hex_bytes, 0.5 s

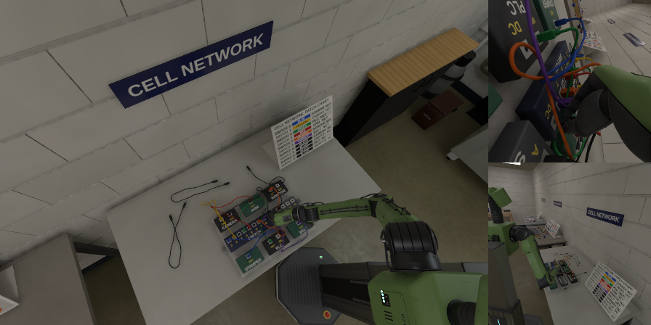R 163 1199 258, -49 75 45, -81 -20 -55, 0, tips 8 36 125, 16 55 127, 7 45 63, -10 44 56. Base. Camera 2116, 2 91 42, 100 -2 0

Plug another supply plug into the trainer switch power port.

82D7ED7EA887883870FFF800800800800800800800800800800800800800800800
